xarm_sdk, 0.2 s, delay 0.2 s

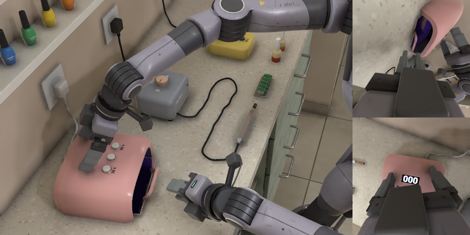R 717 -276 105, 50 -13 -85, -24 -97 0, 94. L 563 -115 63, 30 -80 -51, 49 -33 81, 21. Camera 777 500 882, -25 -69 -68, -92 38 -5
right.set_servo_cartesian([717.5, -275.6, 105.0, 180.0, -31.3, -14.0])
right.set_gripper_position(849)
left.set_servo_cartesian([562.6, -114.5, 62.8, 122.5, 17.0, 31.1])
left.set_gripper_position(190)

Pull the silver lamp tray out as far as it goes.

right.set_servo_cartesian([715.9, -274.6, 94.6, 179.6, -30.5, -13.7])
right.set_gripper_position(850)
left.set_servo_cartesian([578.6, -138.0, 51.2, 122.2, 17.4, 31.0])
